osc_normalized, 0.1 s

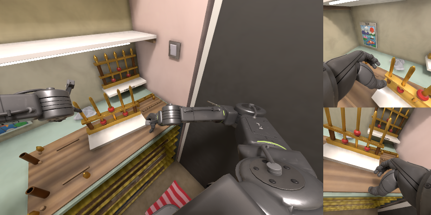R 463 -144 144, 6 34 -94, 99 -17 1, 38, tips 12 14 104, 20 65 105, 5 65 105, -8 34 55, -18 32 50. L 582 139 284, 55 -27 -79, -44 -90 0, 43, tips 13 -11 105, 20 -67 106, 5 -67 105, -8 -34 55, -18 -33 50. Base. Camera 126 -41 592, 66 -34 -67, -46 -89 0

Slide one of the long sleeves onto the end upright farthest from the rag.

[-0.005, -0.002, 0.002, 0.000, 0.000, 0.000, 0.05, 0.000, 0.000, 0.000, 0.000, 0.000, 0.000, 0.000, 0.000, 0.000, 0.000, 0.000, 0.000, 0.000, 0.000, 0.000, -0.005, -0.002, 0.003, 0.003, -0.004, 0.000, -0.08, 0.000, 0.000, 0.000, 0.000, 0.000, 0.000, 0.000, 0.000, 0.000, 0.000, 0.000, 0.000, 0.000, 0.000, 0.000, 0.080, 0.056, 0.047]
